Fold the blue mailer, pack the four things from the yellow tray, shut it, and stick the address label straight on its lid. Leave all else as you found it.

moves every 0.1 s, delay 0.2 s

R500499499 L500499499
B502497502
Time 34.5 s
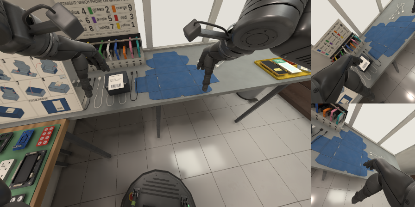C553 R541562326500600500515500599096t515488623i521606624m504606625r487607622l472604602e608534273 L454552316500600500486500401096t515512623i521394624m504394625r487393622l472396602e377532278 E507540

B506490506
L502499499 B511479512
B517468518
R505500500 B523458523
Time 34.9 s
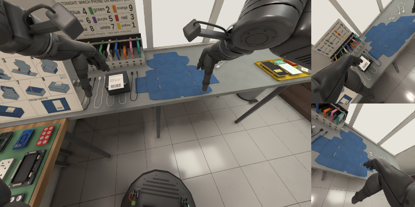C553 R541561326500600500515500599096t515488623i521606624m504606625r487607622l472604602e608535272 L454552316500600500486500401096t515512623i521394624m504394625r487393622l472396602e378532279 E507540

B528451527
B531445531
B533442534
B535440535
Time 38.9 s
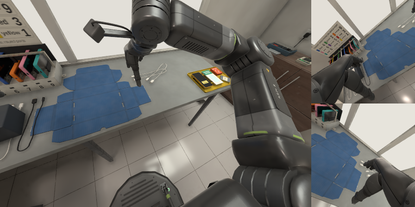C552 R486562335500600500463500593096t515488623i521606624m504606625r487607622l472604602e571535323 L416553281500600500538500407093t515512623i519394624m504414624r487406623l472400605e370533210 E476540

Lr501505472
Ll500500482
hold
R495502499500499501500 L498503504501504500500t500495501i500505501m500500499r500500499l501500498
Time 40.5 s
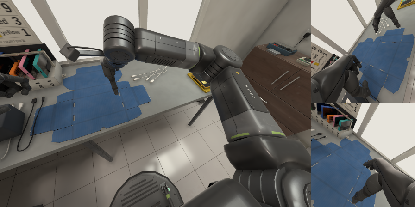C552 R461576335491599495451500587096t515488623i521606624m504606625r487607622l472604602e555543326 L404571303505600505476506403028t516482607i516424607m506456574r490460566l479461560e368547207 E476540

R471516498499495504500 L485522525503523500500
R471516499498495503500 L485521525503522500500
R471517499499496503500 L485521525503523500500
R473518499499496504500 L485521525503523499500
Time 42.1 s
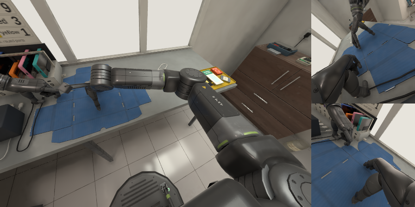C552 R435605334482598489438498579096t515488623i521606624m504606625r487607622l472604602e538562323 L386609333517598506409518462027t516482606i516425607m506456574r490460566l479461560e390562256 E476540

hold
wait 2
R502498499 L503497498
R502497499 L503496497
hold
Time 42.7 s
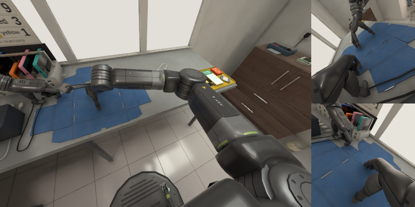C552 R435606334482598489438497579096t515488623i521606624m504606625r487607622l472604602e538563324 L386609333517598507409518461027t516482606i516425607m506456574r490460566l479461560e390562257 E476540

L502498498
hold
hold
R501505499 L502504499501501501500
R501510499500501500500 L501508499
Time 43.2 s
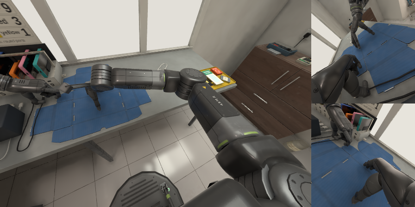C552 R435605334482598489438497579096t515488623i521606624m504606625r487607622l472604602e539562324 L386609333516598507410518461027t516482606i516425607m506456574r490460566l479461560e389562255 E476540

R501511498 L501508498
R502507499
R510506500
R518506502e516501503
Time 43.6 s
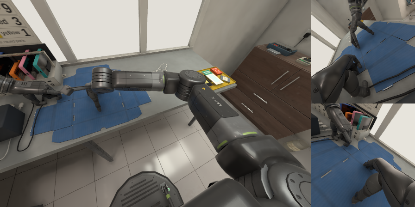C552 R435607334481598490439496579096t515488623i521606624m504606625r487607622l472604602e538564324 L386611333516598507409517462026t516482606i516425607m506456574r490460566l479461560e389563256 E476540

R525505504e523500504
R528505504499500499500e525500503 Lt502500501
R528505504t497499500m497495502
R527505504t496499500
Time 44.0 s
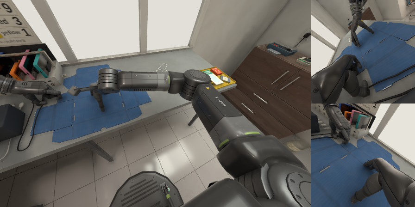C552 R440608335481598490439496579096t518488623i521606624m506610624r488607621l472604602e543564325 L386611333516599507409517462026t515481606i516425607m506456574r490460566l479461560e389563256 E476540

R522505503t495499500m497494502
R516503502499499499500t494500500m497493501 Lt501501500
R511493502
R509483504500497499500t495501500m497492501 L502498500
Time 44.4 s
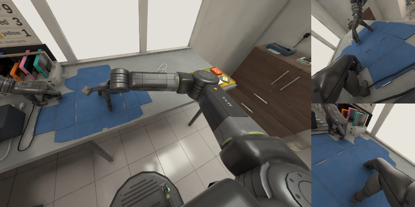C552 R448608336481598490439496579096t517487623i521606624m505610625r488608621l472604602e552564325 L386611333515599507409517462026t516481607i516425607m506456574r490460566l479461560e389563256 E476540

R513476511502491499500m498493501 L506491501
R518476519505484500500t501501500m501500500 L511485502
R523480525506480500500t503500501m502503500 L522486506
R524481527507479501500m502504499e526488499 L532492510e498500497
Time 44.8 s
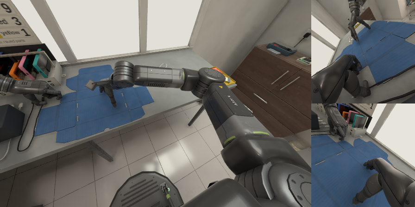C552 R452602338483598490433496574096t512487623i521606624m502602626r487607622l472604602e556562325 L387610333516599507409517462027t517482606i516425607m506456574r490460566l479461560e389563256 E476540

R524483527507479500500 L538498512t499500500
R524484527507478500500 L538499512500499500500
R523483527507478500500 L532499510
R524484526506478500500 L524500507
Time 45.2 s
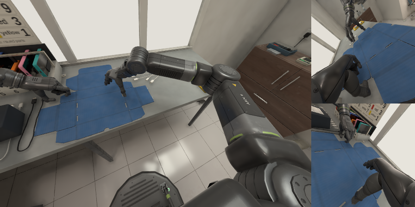C552 R461596348485599494416490553096t515487623i521606624m504606625r487607622l472604602e565557325 L398607337515599507409517462027t517482606i516425607m506456574r490460566l479461560e387563254 E476540

R523484526507478501500 L513499504
R524485526507478500500 L506499501
R520486522506481500500
R516488517505485500500
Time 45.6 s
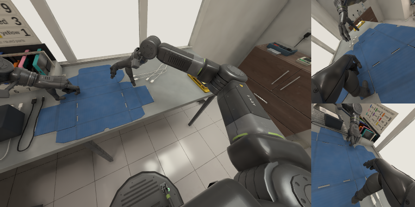C552 R469590358485599498404486526096t515487623i521606624m504606625r487607622l472604602e570556324 L406608340515599507409517462027t516482606i516425607m506456574r490460566l479461560e388564254 E476540

R509493509503491500500
hold
R501499500
hold
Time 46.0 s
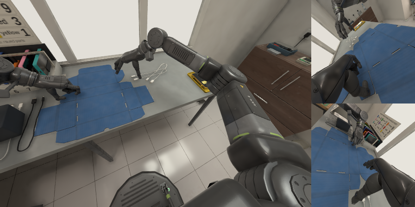C552 R475587364486599501401485509096t515487623i521606624m504606625r487607622l472604602e570557324 L406608340516599507409517462027t516482606i516425607m506456574r490460566l479461560e388564254 E476540

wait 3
L500499499
R500499498
hold
R500499499
hold
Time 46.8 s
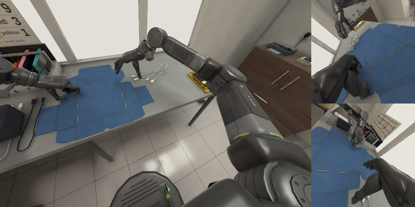C552 R475587364486599501401486509096t515487623i521606624m504606625r487607622l472604602e570557324 L405608340516599507409517462027t516482606i516425607m506456574r490460566l479461560e388564254 E476540

hold
Rm500499500
Ri498500500m500485500r500492501l500499501
Ri496500499m500453485r500462496l502480507
Ri495500499m501445465r502437471l505448498
Rm502458453r502446450l507437471
Ri498503499m502482464r503473451l505458452
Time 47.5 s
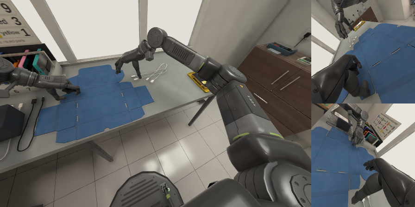C552 R475587365486599501401486509094t515487623i519605624m504586623r487594623l472600605e570557324 L405608340516599507409517462027t516482606i516425607m506456574r490460566l479461560e388564254 E476540

hold
Rl500500482
hold
R500500500500498500500t500509501i500496501r500500499l500501498 L499499499
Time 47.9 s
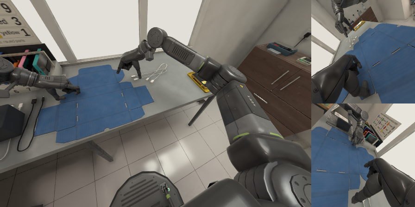C552 R475587365486599501401486509072t515488623i516604624m506544576r490540569l478538565e570557324 L405608340516599507409517462027t516482606i516425607m506456574r490460566l479461560e388564254 E476540

R500504502500494501500t500515502i500490502r500500499 L496499498
R499508504500489501500t500515499i500489501 L493499498
R499510505500487501500t500513493i500488497 L491499497
R498510505500486501500t500512486i500489492 L491499497
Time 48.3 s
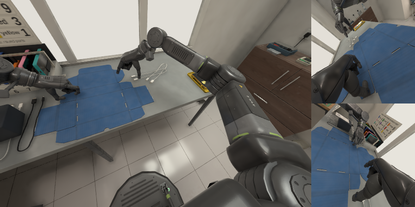C552 R474587365486599501401486506062t515496624i516601625m506544575r490540567l478539560e569557324 L405608340516599507409517462027t516482606i516425607m506456574r490460566l479461560e388564255 E476540

R499511505500486501500t501511485i500487485 L491498497
R499511506500486501500t500505491i501488486 L491498497
R499512506500486501500t500505494i500495492 L491498497
R499514506500486501500i500497496 L491499497
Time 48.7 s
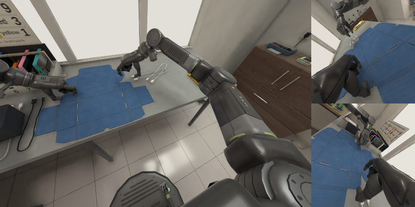C552 R474591367484599498402484489036t516513612i516583617m506544575r490540566l478539560e563560325 L401608339516599507409517462027t516482606i516425607m506456574r490460566l479461560e389564255 E476540

R498517506500486501500t500502500i500499499m500500499r500500499 L491499498499500500500
R499523505500487501500t500500499i500501499 L492499497
R499530503500490500500t500501500i500499500 L492499497
R500531502500494500500 L492499497
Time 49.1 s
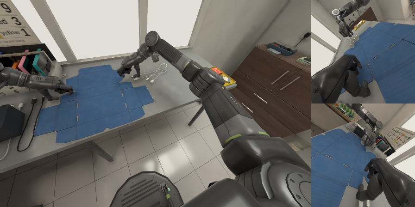C552 R473597370484599495406483471028t516518607i516576608m506544574r490540566l478539560e553562325 L397608339516599507409517461027t516482606i516425607m506456574r490460566l479461560e389563256 E476540

R500520500r500500501
R501508499m500500501 L499498498
R501500498501500500500
hold
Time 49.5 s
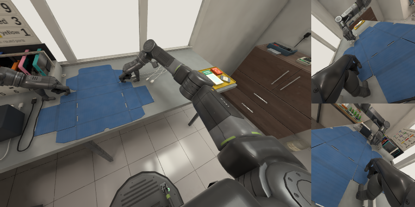C552 R473608371484598492409482462027t516518607i516576608m506544574r490540566l478539560e545565324 L394608338516599506409517461027t516482606i516425607m506456574r490460566l479461560e391562257 E476540

hold
R501502499 L502503499
R501507499e495500500 L503508499500501500500
R501511498e495501499 L504512499
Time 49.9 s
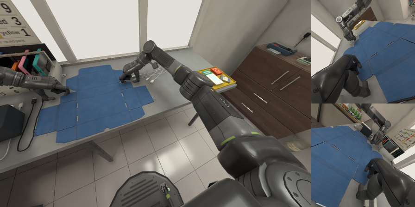C552 R473608371484598493409483462026t516519607i516575608m506544575r490540566l478539560e546565324 L394608338516599506409517461027t516482606i516425607m506456574r490460566l479461560e390562257 E476540

R500511498e495502499 L504512499501501499500
R500507498 L503508499
hold
R500504499 Lt501500500
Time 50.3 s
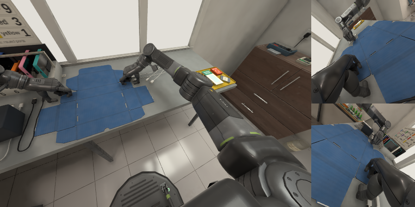C552 R473612371484598493409483462026t516519606i516575608m506544575r490540566l478539560e545566324 L395611338516598507409517462027t516482606i516425607m506456574r490460566l479461560e392564258 E476540

Rt501500500
R500504499t501500500
hold
R500502499t501499501 L502503499
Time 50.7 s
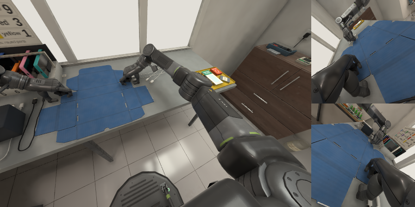C552 R473612372484599494409483462026t516519606i516575608m506544575r490540566l478539560e544566325 L395612339516598507409517462026t516481606i516425607m506456574r490460566l479461560e392564259 E476540

R498501498 L504502500
R493500495 L510502502t501501501
R489501493t501499501 L514502504
R491501493 L511502502
R498501497 L509502501
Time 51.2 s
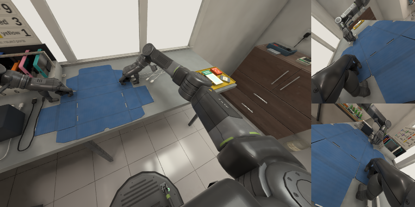C552 R471611371484599494409483462026t516518606i516575608m506544575r490540566l478539560e544566324 L396611339516598507409517462026t516481606i516425607m506456574r490460566l479461560e392564259 E476540

R507501499 L514502501
R515502500 L521503503t501499500e499502498
R520502502t500501500 L526503504t501498500
R521502502t500501500 L527503504t501497500
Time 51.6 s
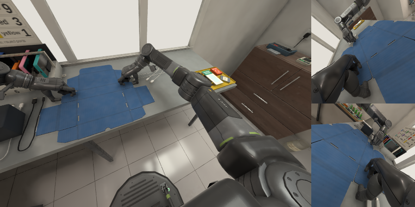C552 R472611371484599494409483462028t517517607i516575608m506544575r490540566l478539560e544566324 L399611340516599507409517462028t516484607i516425607m506456574r490460566l479461560e392564258 E476540

R519502502t500502500 L525503504
R515499501 L520501503
R508493500 L515495503t501496499
R501487498 L510488502
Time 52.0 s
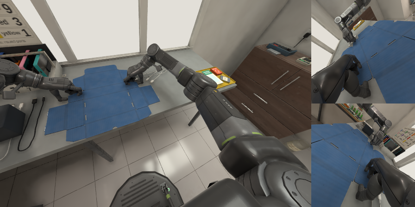C552 R479611372484599494409483462027t516518607i516575608m506544575r490540566l478539560e550567325 L406611341515599507409517462028t517484607i516425607m506456574r490460566l479461560e390565257 E476540

R497481496 L508482501t500495499
R495480495t500504499 L508480500
R495485495t500505498 L507486500t499494498
L506492501500500500500
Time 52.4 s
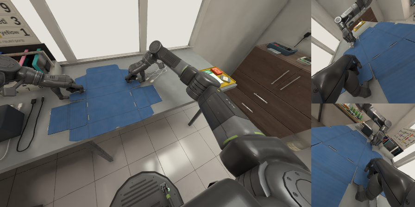C552 R480607372484599494409483462029t517516608i516575608m506544575r490540566l478539560e553566324 L409607341516598507409517462028t518484607i516425607m506456574r490460566l479461560e390564256 E476540

Rt500505498
Rt499505498 Lt499495498
Rt499505498 L504500500t499495498
Rt499505498 Lt499495498
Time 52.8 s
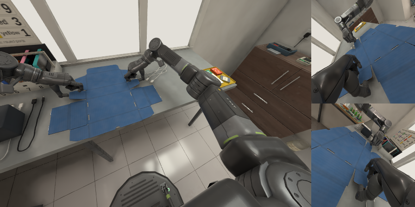C552 R480605372484599494409483462028t517517607i516575608m506544575r490540566l478539560e552564325 L410605342516599507409517462027t517482607i516425607m506456574r490460566l479461560e390562257 E476540

Rt499505498
hold
Lt498496499
Lt498497499
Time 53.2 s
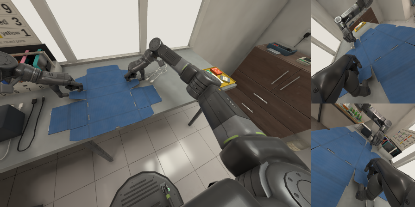C552 R480605372484599494409483462026t517519606i516575608m506544575r490540566l478539560e552564325 L409605342516599507409517462025t517480606i516425607m506456574r490460566l479461560e390562257 E476540

R494497495 L506498501
R491490493 L511491502t498497500
R486482491 L516483504
R482480489 L520479506t498497500
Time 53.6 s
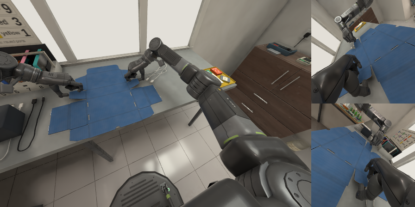C552 R480604372484599494409483463026t517519606i516575608m506544575r490540566l478539560e552564325 L409604342516599507409517462025t517480606i516425607m506456574r490460566l479461560e390562257 E476540

R479483489500501500500 L522482508500499500500
R477487490500508500500t499501500e500494501 L523486511500492500500
R475490491500515500500 L523490513500485499500t500498500
R475493492500520501500t499499501 L523494514500480499500e493497493
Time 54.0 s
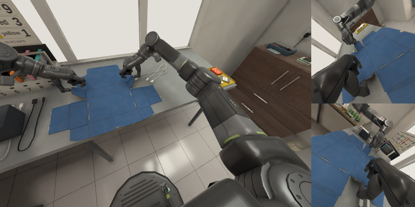C552 R474597369484599494409483463023t516522605i516575608m506544575r490540566l478539560e551562325 L415597344515599507410517461025t515480606i516425607m506456574r490460566l479461560e390560258 E476540

R475497493500522501500t500498501 L522498514500478499500t500500501
R476501494500523501500t500498502 L521502514501477500500t500501501
R479505496500524501500t500498502 L518506513501477499500
R484509497500523502500t500497502 L513509511502477499500t501503502
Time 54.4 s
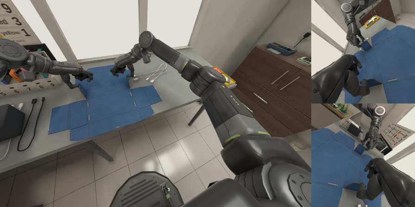C552 R465594367483599498402483487024t516521605i516575608m506544575r490540566l478539560e554560325 L424594350514598511422517440023t515478605i516425607m506456574r490460566l479461560e388558256 E476540

R487513499500523503500 L509513509502477498500t500504502
R491516500500523503500t500496502 L507515507502477499500t500504502
R492515499500523503500e507498500 L506515505502477499500e496492496
R495519500501523503500t500499500 L504518504503477499500
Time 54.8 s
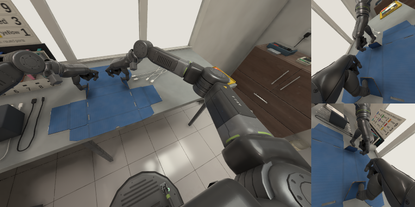C552 R459598367482598503403481516026t516519607i516575608m506544575r490540566l478539560e558561325 L428598354511598516443519420026t516481607i516425607m506456574r490460566l479461560e386557254 E476540

R496522500501521503500 L502522503503478499500
R498521501501517503500 L500522502503482499500
R500516501501512502500 L499517500503488499500
Rt501501500 L499509499502494499500
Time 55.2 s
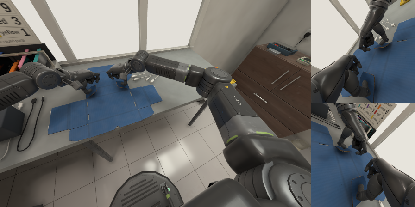C552 R456605367480598510412478542027t516517607i516575608m506544575r490540566l478539560e560561325 L429605356507597521468522408027t516482607i516425607m506456574r490460566l479461560e385555252 E476540

R502501499501501500500 L499501498501499500500
R504491500500495500500 L498492497499504500500t501501499
R507483500500490499500 L496484495499510500500
R511474501499484499500 L492474493498516501500
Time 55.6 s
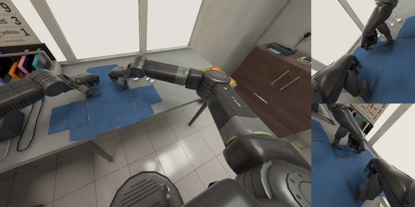C552 R457608367480597512415476548026t516518607i516575608m506544575r490540566l478539560e561563324 L429608356506597524475524406026t516482607i516425607m506456574r490460566l479461560e385557252 E476540

R516469499499480498500t500500499 L491469489498520501500
R522467497499478498500 L488467482498522501500t499500500
R532469493500477498500 L484469472499523500500t499499500
R544476488500478498500e528496495 L480475459499522500500e485500474
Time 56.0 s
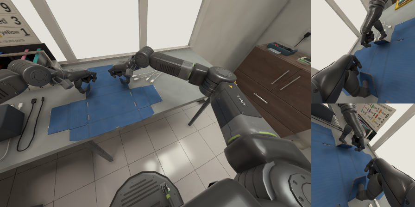C552 R461599367480598507407479530026t517518606i516575608m506544575r490540566l478539560e563560324 L426599353509598519456521413027t517482606i516425607m506456574r490460566l479461560e383554250 E476540

R553483481500479499500e537498492 L479482448499520501500e481500466
R555492471500481499500 L485491440499519501500e481502461
R552501461499482498500 L494500436499519501500e482506458
R545509453499482498500 L505509436498519501500e485508459
